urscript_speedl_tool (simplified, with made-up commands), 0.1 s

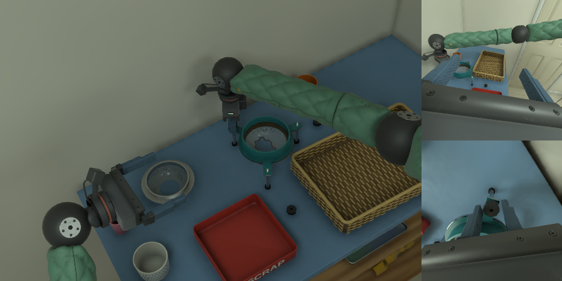R -42 1189 1042, 0 100 0, 2 0 100, 36. L -172 848 608, 83 13 55, 54 8 -84, 110. Camera 1288, -7 77 64, 100 9 0

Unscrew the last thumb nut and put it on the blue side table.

right: speedl(in_tool([0.003, 0.001, -0.008, 0.03, 0.02, 2.06]), a=5)
right: rq_move(172)
left: speedl(in_tool([0.000, 0.000, 0.001, 0.00, 0.00, 0.00]), a=5)
left: rq_move(0)
